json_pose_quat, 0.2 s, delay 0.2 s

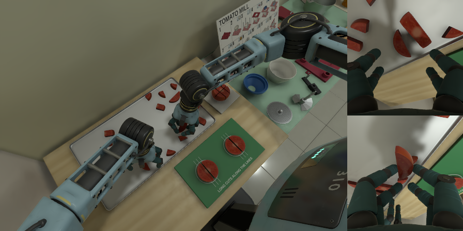R 400 20 935, -9 20 -97, -89 -46 -1, 21, tips 19 -18 131, 19 19 131, -19 12 130, -19 -13 130. L 394 202 922, -7 10 -99, -56 -83 -5, 81, tips 18 49 131, 19 -49 131, -19 -49 131, -19 48 131. Base. Camera 247 207 1554, 31 -29 -90, -64 -76 2
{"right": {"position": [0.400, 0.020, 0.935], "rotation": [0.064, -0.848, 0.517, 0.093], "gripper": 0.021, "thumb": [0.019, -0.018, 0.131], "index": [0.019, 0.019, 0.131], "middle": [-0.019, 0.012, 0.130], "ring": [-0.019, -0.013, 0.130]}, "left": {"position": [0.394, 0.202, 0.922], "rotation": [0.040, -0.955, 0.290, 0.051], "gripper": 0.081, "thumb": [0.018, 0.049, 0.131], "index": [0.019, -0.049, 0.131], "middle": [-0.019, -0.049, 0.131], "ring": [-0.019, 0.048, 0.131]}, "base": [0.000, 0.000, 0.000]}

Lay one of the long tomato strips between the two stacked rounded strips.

{"right": {"position": [0.257, 0.010, 0.926], "rotation": [-0.002, -0.970, 0.117, 0.215], "gripper": 0.006, "thumb": [0.019, -0.015, 0.130], "index": [0.019, 0.013, 0.130]}, "left": {"position": [0.462, 0.300, 0.905], "rotation": [0.054, -0.892, 0.441, 0.086], "middle": [-0.019, -0.048, 0.131], "ring": [-0.019, 0.049, 0.131]}}
